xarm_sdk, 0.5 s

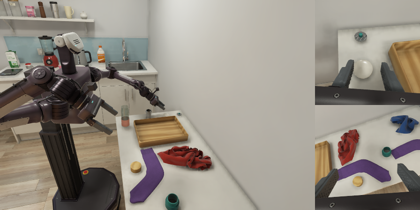R 350 -354 402, 74 7 -67, 1 -100 -9, 110. L 615 342 94, 77 0 -63, 0 -100 0, 50. Base. Camera 502 -934 794, 4 88 -47, 100 -2 5
right.set_servo_cartesian([350.1, -353.8, 401.9, -172.5, -47.6, -5.0])
right.set_gripper_position(850)
left.set_servo_cartesian([614.6, 341.9, 93.6, 179.6, -50.6, 0.4])
left.set_gripper_position(385)
base.move(0.0, 0.0, 0.0)

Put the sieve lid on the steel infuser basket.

right.set_servo_cartesian([350.2, -354.1, 401.6, -172.4, -47.6, -5.1])
left.set_servo_cartesian([725.8, 365.4, 73.2, 180.2, -52.5, -3.5])
